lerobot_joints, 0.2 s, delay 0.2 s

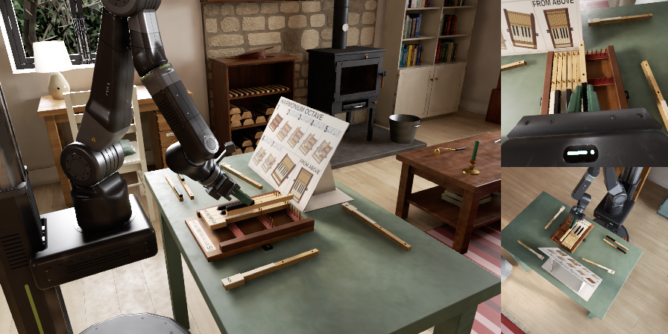R joints 44 32 119 104 29 41, 415 -178 96, 71 -3 -71, -5 -100 0, 10. Torso joints 431. Base. Camera 14 -1006 581, 42 82 -39, 89 -46 -3
{"j1.pos": 44.4, "j2.pos": 31.6, "j3.pos": 119.2, "j4.pos": 104.3, "j5.pos": 29.0, "j6.pos": 41.5, "grip.pos": 9, "t1.pos": 430.8, "forward.pos": 0.0, "left.pos": 0.0, "turn_left.pos": 0.0}

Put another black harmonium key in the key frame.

{"j1.pos": 45.6, "j2.pos": 34.8, "j3.pos": 119.6, "j4.pos": 108.8, "j5.pos": 30.6, "j6.pos": 35.0, "grip.pos": 0, "t1.pos": 430.8, "forward.pos": 0.0, "left.pos": 0.1, "turn_left.pos": 0.0}
